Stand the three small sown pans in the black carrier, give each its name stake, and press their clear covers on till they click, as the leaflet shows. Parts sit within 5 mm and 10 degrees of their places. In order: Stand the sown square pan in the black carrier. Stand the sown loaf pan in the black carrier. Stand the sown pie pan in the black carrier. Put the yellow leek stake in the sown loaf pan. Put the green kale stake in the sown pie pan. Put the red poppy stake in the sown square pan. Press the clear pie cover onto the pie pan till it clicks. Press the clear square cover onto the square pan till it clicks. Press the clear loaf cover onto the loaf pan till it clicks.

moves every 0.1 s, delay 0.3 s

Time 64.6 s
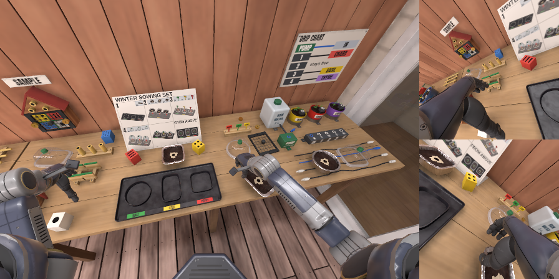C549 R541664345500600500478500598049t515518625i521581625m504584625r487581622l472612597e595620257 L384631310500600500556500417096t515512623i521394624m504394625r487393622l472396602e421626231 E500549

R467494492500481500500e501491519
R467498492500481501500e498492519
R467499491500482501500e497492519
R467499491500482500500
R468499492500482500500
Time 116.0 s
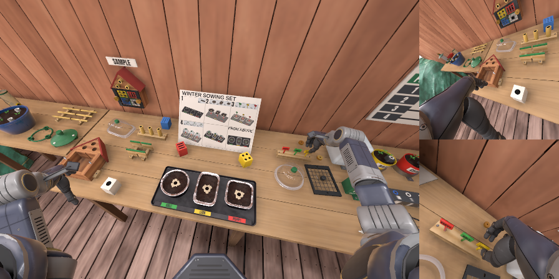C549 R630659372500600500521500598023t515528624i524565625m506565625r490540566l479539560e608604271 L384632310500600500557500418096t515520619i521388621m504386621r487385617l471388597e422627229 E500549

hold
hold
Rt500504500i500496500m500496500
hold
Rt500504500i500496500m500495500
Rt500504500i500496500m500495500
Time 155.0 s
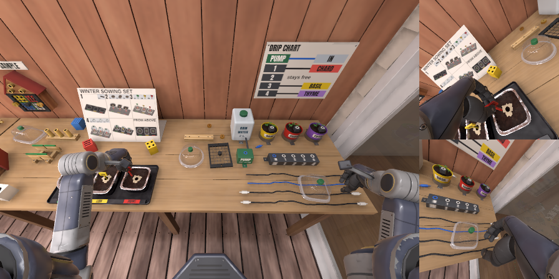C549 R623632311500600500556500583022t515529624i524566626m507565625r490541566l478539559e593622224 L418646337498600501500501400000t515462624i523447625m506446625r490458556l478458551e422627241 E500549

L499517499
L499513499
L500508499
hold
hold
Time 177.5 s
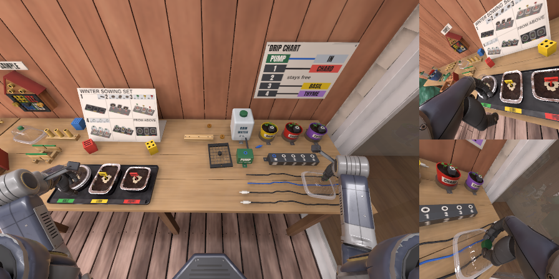C549 R626651330500600500579500561016t515531624i524560625m507563625r490542556l478541551e590625240 L384633310500600500557500418038t515480624i523427626m506427625r490460566l479461560e428630236 E500549

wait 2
R499485500e511495503
R496469501500499500500e518490507
R488462504500497500500
R479464508500494500500
R469473512500491500500
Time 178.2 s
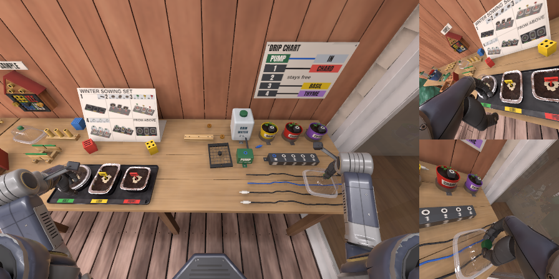C549 R626648330500600500579500561016t515531624i524560625m507563625r490542556l478541551e593624241 L384633310500600500557500418038t515480624i523427626m506427625r490460566l479461560e428629236 E500549

R461484515500489500500
R457492517500488501500e504495515
R457497517500487501500e503496515
R461500515500488500500e500498514
R467500512500490500500e499498513
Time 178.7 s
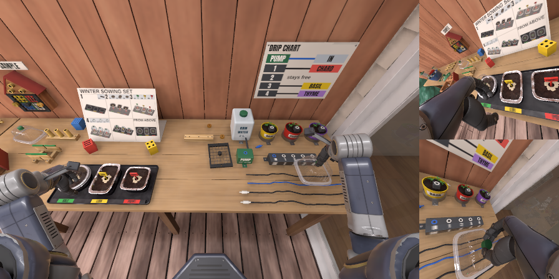C549 R610631337500600500568500573016t515531624i524560625m507563625r490542556l478541551e599620249 L384633310500600500557500418038t515480624i523427626m506427625r490460566l479461560e428630236 E500549

R481499506
R494499501
hold
hold
hold
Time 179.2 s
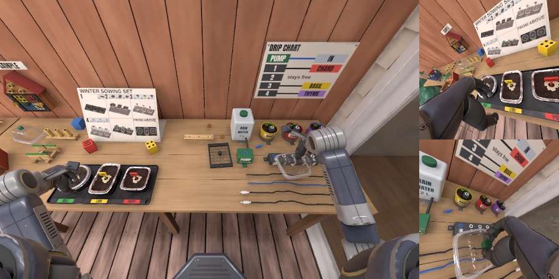C549 R594631343500600500556500583016t515531624i524560625m507563625r490542556l478541551e599618255 L384632310500600500557500418038t515480624i523427626m506427625r490460566l479461560e428629235 E500549

hold
B500501500
B500505499
B500511498
B500516498
B499521497
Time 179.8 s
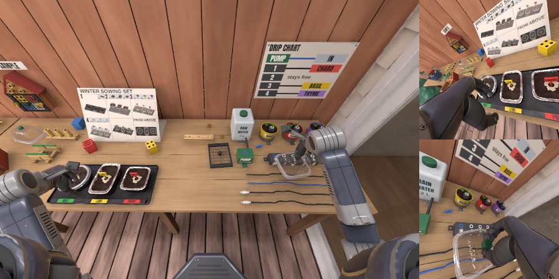C549 R594631343500600500556500583016t515531624i524560625m507563625r490542556l478541551e599618256 L384632310500600500557500418038t515480624i523427626m506427625r490460566l479461560e428629236 E500549

B499527496
B499532495
R499499499 B499537495
B499541494
B499546493
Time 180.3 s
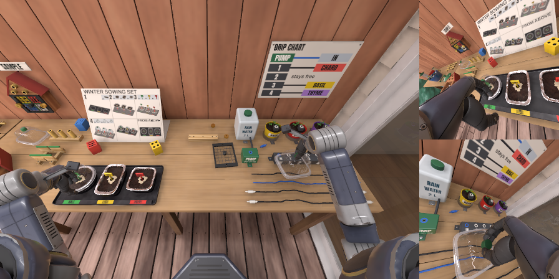C549 R594631343500600500556500583016t515531624i524560625m507563625r490542556l478541551e598618255 L383632310499600500557500418038t515480624i523427626m506427625r490460566l479461560e427629236 E500549

B499550493
B499554492
B499557491
B499560491
B499562491
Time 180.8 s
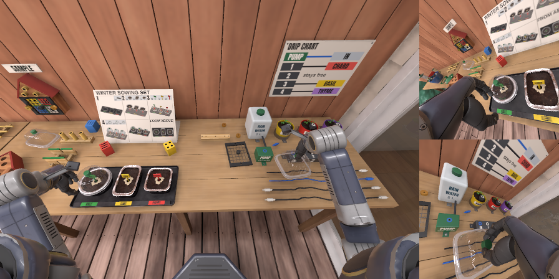C549 R594631343500600500556500583016t515531624i524560625m507563625r490542556l478541551e599618256 L384632310499600500557500418038t515480624i523427626m506427625r490460566l479461560e427629236 E500549

B499565491
B499567490
B499569490
B499570490
B499571490
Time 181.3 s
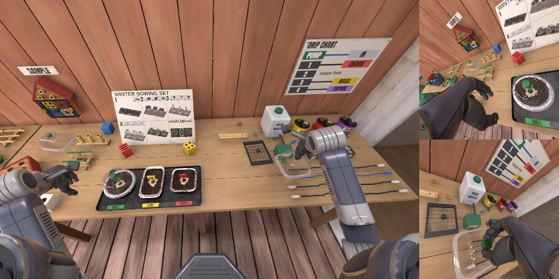C549 R594631343500600500556500583016t515531624i524560625m507563625r490542556l478541551e599618256 L384632310499600500557500418038t515480624i523427626m506427625r490460566l479461560e427629236 E500549

B499571489
B499570489
B498569490
B498569490
B499568490
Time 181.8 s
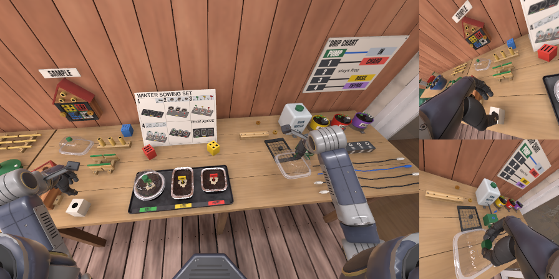C549 R594631343500600500556500583016t515531624i524560625m507563625r490542556l478541551e599618256 L384632310500600500557500418038t515480624i523427626m506427625r490460566l479461560e428629236 E500549

B499566490
B499563491
B499560491
B499557491
L502499499500500500500 B499554492
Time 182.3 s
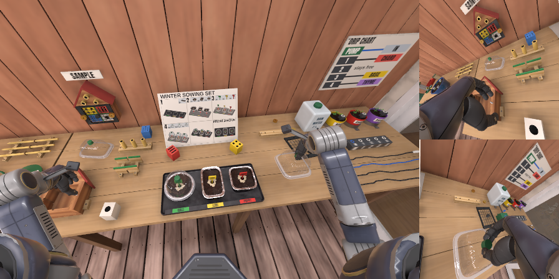C549 R594631343500600500556500583016t515531624i524560625m507563625r490542556l478541551e599618256 L384632310500600500557500418038t515480624i523427626m506427625r490460566l479461560e428629236 E500549

B499550493
B499546493
L501499499 B499542494
B499538495
B499533495
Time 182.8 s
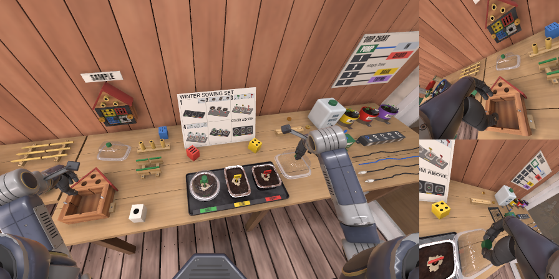C549 R594631343500600500556500583016t515531624i524560625m507563625r490542556l478541551e600618256 L384633310500600500557500418038t515480624i523427626m506427625r490460566l479461560e428629236 E500549

B500527496
B500522497
B499517497
B499512498
hold
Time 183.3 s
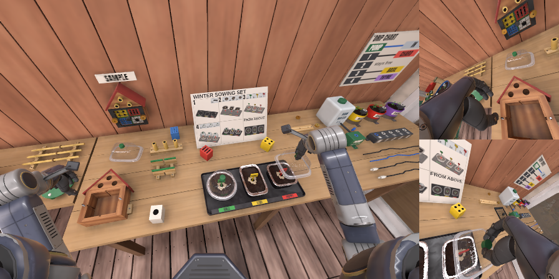C549 R595631343500600500556500583016t515531624i524560625m507563625r490542556l478541551e600618256 L384633310500600500557500418038t515480624i523427626m506427625r490460566l479461560e428629236 E500549

hold
hold
hold
hold
hold
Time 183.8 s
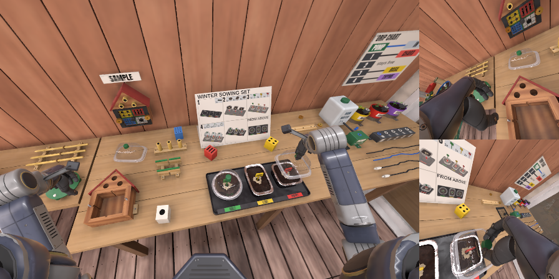C549 R595631343500600500556500583016t515531624i524560625m507563625r490542556l478541551e600618256 L384633310500600500557500418038t515480624i523427626m506427625r490460566l479461560e428629236 E500549

R499513499
R500527500
R500533500500500501500
R500531499
R500525499e491507490
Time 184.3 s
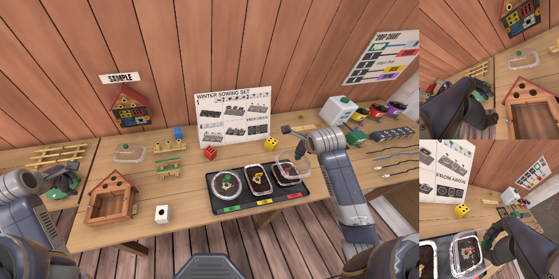C549 R594632344500600500556500583016t515531624i524560625m507563625r490542556l478541551e598619254 L384633310500600500557500418038t515480624i523427626m506427625r490460566l479461560e428629236 E500549

R500518499e495504494
R500513499e496503496
R500510499
R500509499
R500510499
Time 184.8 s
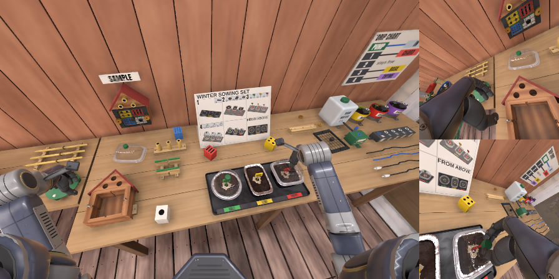C549 R594648344499600500556501583016t515531624i524560625m507563625r490542556l478541551e592624249 L384632310500600500557500418038t515480624i523427626m506427625r490460566l479461560e428629236 E500549

R500510499
R500508500
R500503500
R500497500
R501491500
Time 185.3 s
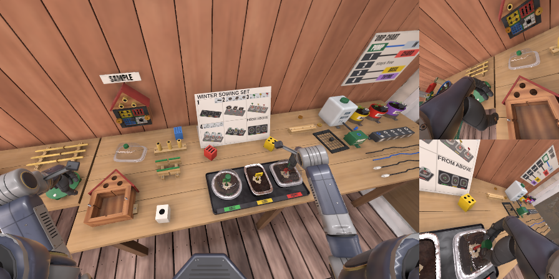C549 R595651345500600501556500583016t514531624i524560625m507563625r490542556l478541551e591625249 L384633310500600500557500418038t515480624i523427626m506427625r490460566l479461560e428629237 E500549

R502487500
R501489498
hold
hold
R500499500
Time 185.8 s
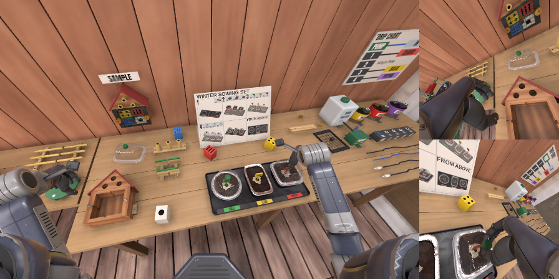C549 R595648344499600500556501583016t515531624i524560625m507563625r490542556l478541551e592624249 L384632310500600500557500418038t515480624i523427626m506427625r490460566l479461560e427629235 E500549

hold
hold
hold
hold
hold
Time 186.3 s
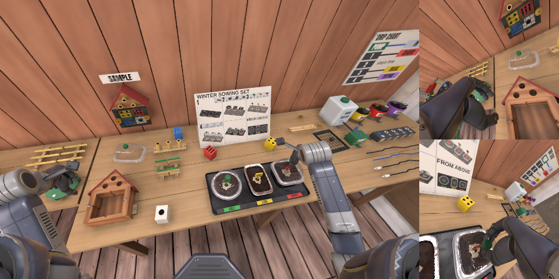C549 R595647344499600500556501583016t515531624i524560625m507563625r490542556l478541551e592624249 L384632310500600500557500418038t515480624i523427626m506427625r490460566l479461560e427629236 E500549

hold
R501499498
hold
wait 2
R499502499
R499506499
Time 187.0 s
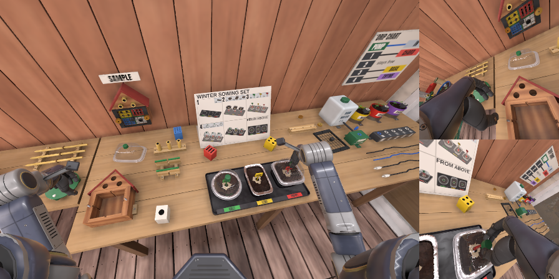C549 R595647344499600500556501583016t515531624i524560625m507563625r490542556l478541551e592624249 L384632310500600500557500418038t515480624i523427626m506427625r490460566l479461560e427629236 E500549

R500507498
R501506498
hold
R500500499
hold
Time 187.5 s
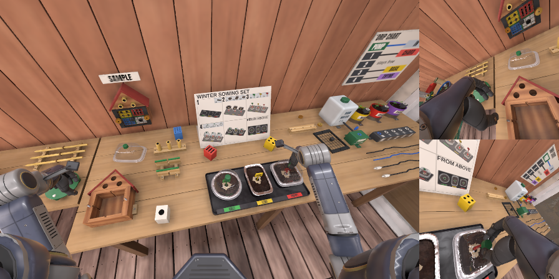C549 R595650344499600500556501583016t515531624i524560625m507563625r490542556l478541551e591625248 L384632310500600500557500418038t515480624i523427626m506427625r490460566l479461560e427629236 E500549

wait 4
R500500499t501510497i499495498m500495498 L502503514500503500500
Rt499500500i500499500m500499500 L504506531500505500500
Rt500499500i500502500m500502500 L506508541500507500500
Rt500498500i500503500m500503500 L507508545500508500500
Rt500497500i500504500m500504500 L507508547501508500500
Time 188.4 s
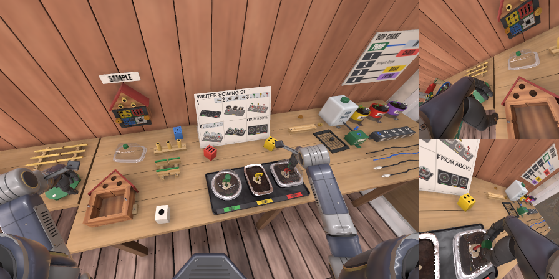C549 R595651344499600500556501583017t515530624i524560625m507563625r490542556l478541551e590625248 L384633313500600500555500417038t515480624i523427626m506427625r490460566l479461560e426629237 E500549

R500497499t501493500i500511500m500508500r500499502l500499502 L507508548501508500500e478486522
R501485499t501490500i500511500m500509500r500497503l500499504 L507509547501508500500e479484525
R502471498t501494500i500508500m500505500r500499506l500499503e515490509 L506509547501508500500e483484528
R507463491r500499504l501499505e517489507 L507509547501508500500e486483531
R513463484r500500503l501499504e515491501 L507508548501508500500
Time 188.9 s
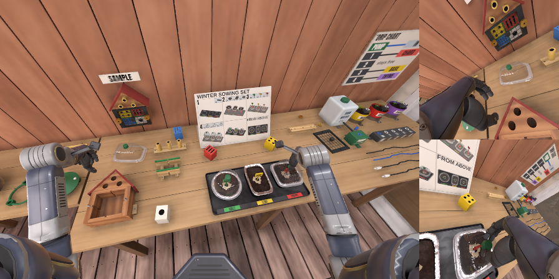C549 R595651344499600500556501583024t514527624i524564625m507567625r490542556l478541551e591625248 L387637335500600499544499410038t515480624i523427626m506427625r490460566l479461560e414623247 E500549

R521473475t500501500r500500502l501499504 L507508547502508500500
R528485468r500500502l500500502 L507507546502508500500
R531494464r500500502 L506507542501507500500
R531499463r500500502l500500501 L505506536501506501500
R531500463r500500502 L503503521
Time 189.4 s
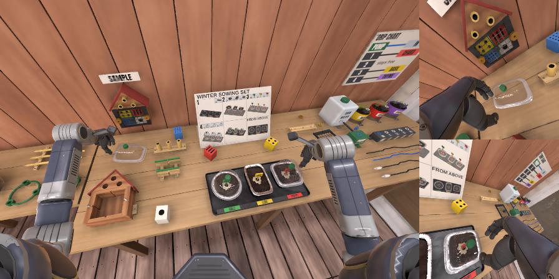C549 R600634337499600500556500583039t515520624i524573625m507573625r490540563l479539558e597621247 L391643364500600499528499404038t515480624i523427626m506427625r490460566l479461560e406613264 E500549

R531499464500500499500e480509483
R528499467e476511493
R523500472e479509500
R513500483
hold
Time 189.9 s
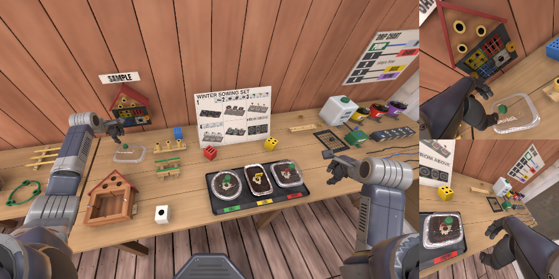C549 R617632318500600501556500583038t515520624i524573625m507573625r490540566l479539560e589626233 L393646380500600499520500402038t515480624i523427626m506427625r490460566l479461560e407605277 E500549

hold
R500500500
hold
R500500499500501500500
hold
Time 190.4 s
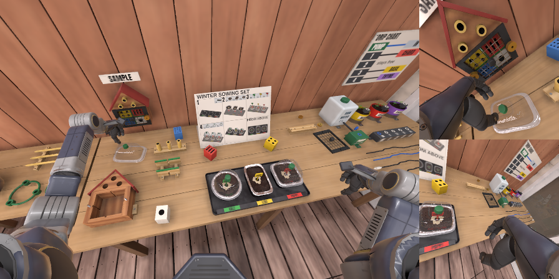C549 R624632310500600500556500583038t515520624i524573625m507573625r490540566l479539560e583628233 L393646380500600500520500402038t515480624i523427626m506427625r490460566l479461560e407606277 E500549

hold
L501513499
L501526499
L501528499
L501525499
